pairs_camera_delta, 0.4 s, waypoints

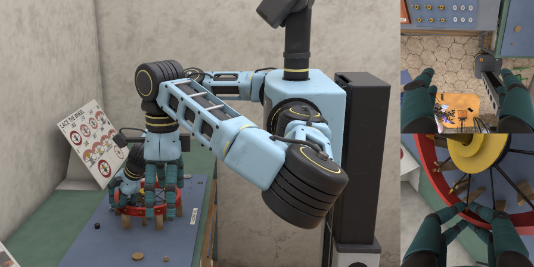R -258 214 1332, -43 71 56, 52 70 -49, 3, tips 19 -10 130, 19 9 131, -19 7 130, -19 -7 130. L -64 119 797, 2 95 30, 8 -30 95, 112, tips 19 66 131, 19 -66 131, -19 -66 131, -19 66 131. Base. Camera 683, -2 -95 -30

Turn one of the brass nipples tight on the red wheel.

R: position x=+1 y=-2 z=-1 rotation rx=-2.2 ry=+0.9 rz=-0.9 grip=+1 thumb thumb_x=+0 thumb_y=+0 thumb_z=+0 index index_x=+0 index_y=+0 index_z=+0 middle middle_x=+0 middle_y=+0 middle_z=+0 ring ring_x=+0 ring_y=+0 ring_z=+0
